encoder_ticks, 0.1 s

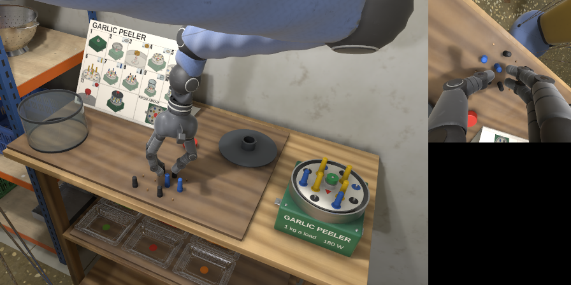R joints 81 33 -116 110 -64 -7 21, 557 -128 80, -19 3 -98, -80 57 17, 21, tips 0 -22 176, 15 21 178, -15 21 178. Torso joints 913. Camera 114 -702 752, 57 53 -63, 72 -69 7
2973,2418,724,3302,1317,1973,2284,21,0,-22,176,15,21,178,-15,21,178,913

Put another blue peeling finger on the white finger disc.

2960,2415,721,3290,1325,1964,2274,21,0,-23,176,15,22,178,-15,20,177,913
